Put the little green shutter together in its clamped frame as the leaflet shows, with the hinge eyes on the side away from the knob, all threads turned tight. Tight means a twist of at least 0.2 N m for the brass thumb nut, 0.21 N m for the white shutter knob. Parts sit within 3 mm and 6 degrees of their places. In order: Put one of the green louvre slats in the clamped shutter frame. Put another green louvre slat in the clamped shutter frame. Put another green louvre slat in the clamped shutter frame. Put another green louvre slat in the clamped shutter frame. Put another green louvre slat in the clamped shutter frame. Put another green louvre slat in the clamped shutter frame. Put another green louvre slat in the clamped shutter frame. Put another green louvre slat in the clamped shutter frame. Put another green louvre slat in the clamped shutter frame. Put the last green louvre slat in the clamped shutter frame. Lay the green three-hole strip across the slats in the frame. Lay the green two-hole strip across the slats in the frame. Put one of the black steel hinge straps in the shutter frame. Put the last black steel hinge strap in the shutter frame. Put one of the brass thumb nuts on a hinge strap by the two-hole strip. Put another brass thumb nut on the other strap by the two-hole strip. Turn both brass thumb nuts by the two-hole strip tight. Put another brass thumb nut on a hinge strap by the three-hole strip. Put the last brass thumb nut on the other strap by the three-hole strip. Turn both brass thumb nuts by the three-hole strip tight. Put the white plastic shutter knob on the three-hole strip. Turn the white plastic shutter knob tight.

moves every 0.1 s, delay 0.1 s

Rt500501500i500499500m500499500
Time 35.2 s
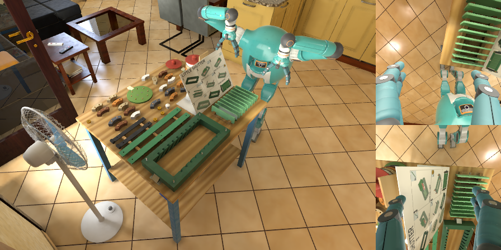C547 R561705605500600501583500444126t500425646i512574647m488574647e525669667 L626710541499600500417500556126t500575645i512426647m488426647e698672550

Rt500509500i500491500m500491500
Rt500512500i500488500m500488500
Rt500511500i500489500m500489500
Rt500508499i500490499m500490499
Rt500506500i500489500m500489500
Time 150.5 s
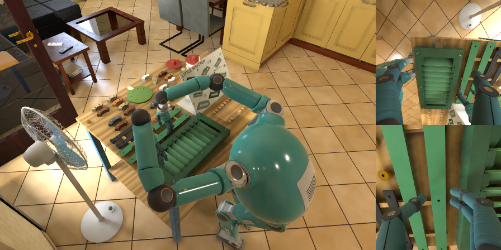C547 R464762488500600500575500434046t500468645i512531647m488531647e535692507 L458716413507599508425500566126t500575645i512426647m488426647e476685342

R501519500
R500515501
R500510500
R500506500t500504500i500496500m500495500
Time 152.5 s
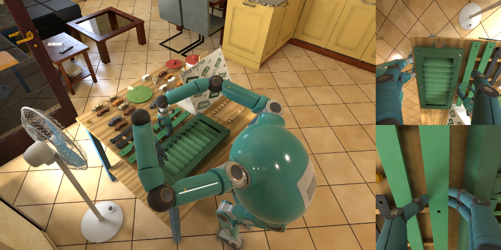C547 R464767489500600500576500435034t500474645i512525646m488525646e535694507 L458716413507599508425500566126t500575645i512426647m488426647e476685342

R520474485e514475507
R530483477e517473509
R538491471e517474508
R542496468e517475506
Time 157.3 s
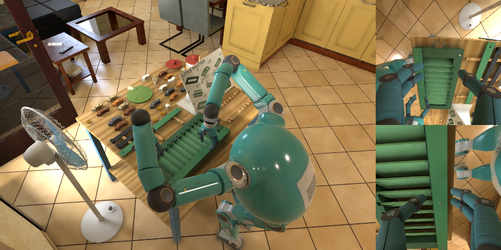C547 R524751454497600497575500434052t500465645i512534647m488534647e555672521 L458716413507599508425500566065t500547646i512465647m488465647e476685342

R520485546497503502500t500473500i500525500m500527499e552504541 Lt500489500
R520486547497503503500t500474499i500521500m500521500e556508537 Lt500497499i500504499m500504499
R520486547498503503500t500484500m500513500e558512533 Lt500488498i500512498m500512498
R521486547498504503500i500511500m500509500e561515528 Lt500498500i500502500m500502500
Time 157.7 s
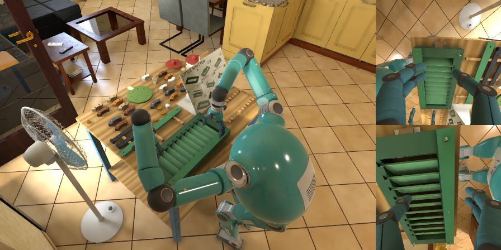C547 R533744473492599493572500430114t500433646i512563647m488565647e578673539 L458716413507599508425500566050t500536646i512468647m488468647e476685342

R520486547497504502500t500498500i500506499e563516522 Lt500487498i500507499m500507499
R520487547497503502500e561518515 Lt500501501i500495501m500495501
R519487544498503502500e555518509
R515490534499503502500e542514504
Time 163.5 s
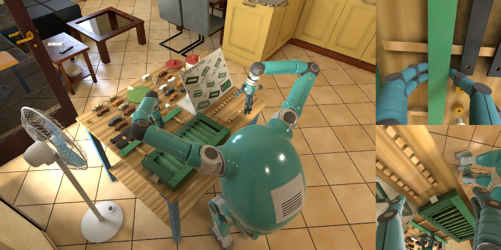C547 R577734512482598494529500404126t500425645i512574646m488574647e661685523 L449771501500600500424500565037t500527646i512473647m488473647e445698428

Lt500472488i500520493m500520493
Lt500472488i500522492m500522492
Li500523492m500523492
Li500522493
Lm500522493
L500499500
L500495500
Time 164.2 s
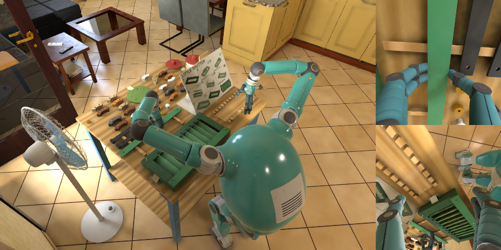C547 R577734512482598494529500404126t500425645i512574646m488574647e661685523 L449771501500600500424500565034t500525645i512474646m488474646e445698428

L500488500e502492499
L501476500
L503467498
L513468490
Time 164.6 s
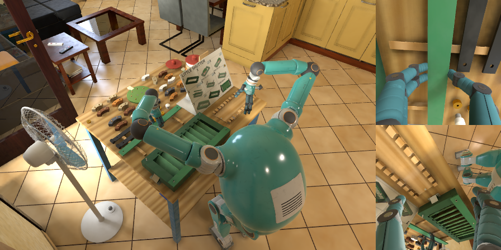C547 R577734512482598494529500404126t500425645i512574646m488574647e661685523 L449766501500600500424500565034t500525645i512474646m488474646e446695427

L524475482
L535483475500501501500
L542490471
L546495473e500491486
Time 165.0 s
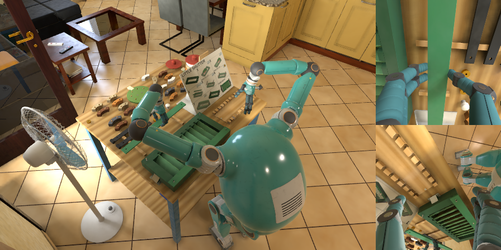C547 R577734512482598494529500404126t500425645i512574646m488574647e661685523 L459754494500600500424499566034t500525645i512474646m488474646e445690420

L547497479e503490496
L543501486
L535504489
L522505493
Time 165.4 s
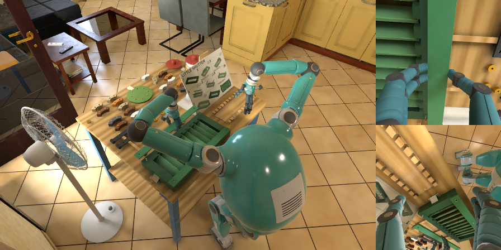C547 R577734512481598494529500404126t500425645i512574646m488574647e661685523 L478753485499600501425499566034t500525645i512474646m488474646e446686417

L511504496
L505502498
hold
L500500500
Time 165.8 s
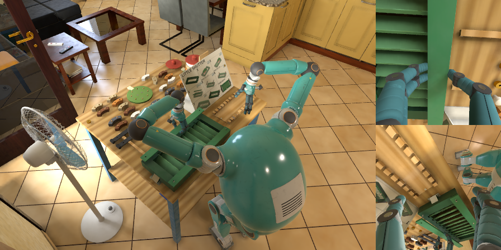C547 R577734512482598494529500404126t500425645i512574646m488574647e661685523 L485755483500600500425500566034t500525645i512474646m488474646e447686419

hold
hold
L500503501499500501500t500474490
L500507501498500501500
L500507501
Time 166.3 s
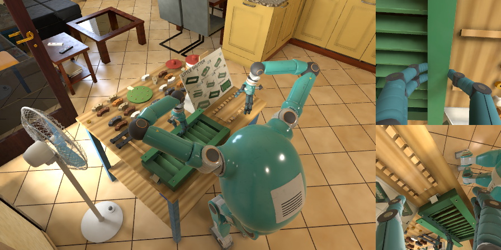C547 R577734512482598494529500404126t500425645i512574646m488574647e661685523 L485756483499600499425500566034t500525645i512474646m488474646e447686419

L500504501
L500504500500500501500
L500505500
L500507500
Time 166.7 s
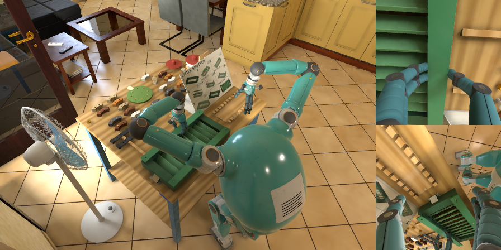C547 R577734512482598494529500404126t500425645i512574646m488574647e661685523 L485758483498600498425500566034t500525645i512474646m488474646e447687421

L500508500
L500507500
L500505500
L500503500
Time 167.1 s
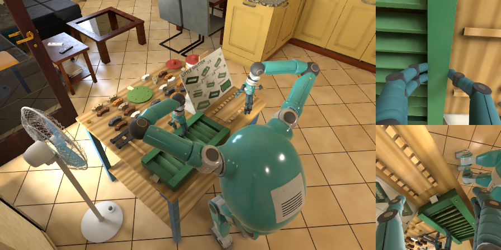C547 R577734512482598494529500404126t500425645i512574646m488574647e661685523 L485761483498600498425500566034t500525645i512474646m488474646e446688422

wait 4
L500500500500500500500
hold
hold
hold
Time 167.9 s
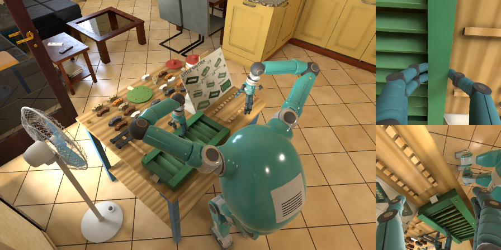C547 R577734512482598494529500404126t500425645i512574646m488574647e661685523 L485761483499600498425500566034t500525645i512474646m488475646e446689422

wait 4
L500501500t500481494i500515495m500515496
L500502500t500495499i500505499m500505499
Lt500501500i500499500m500499500
Lt500502500i500498500m500497500
L499502500t500502499i500496500m500497500
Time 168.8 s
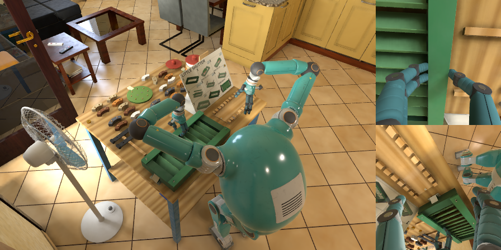C547 R577734512481598494529500404126t500425645i512574646m488574647e661685523 L485762483499600498425500566036t500527645i512474647m488474646e446689422

L500500500t500502500m500497500
L500496500t500502500i500497500
L499489500
L496480499t500502500
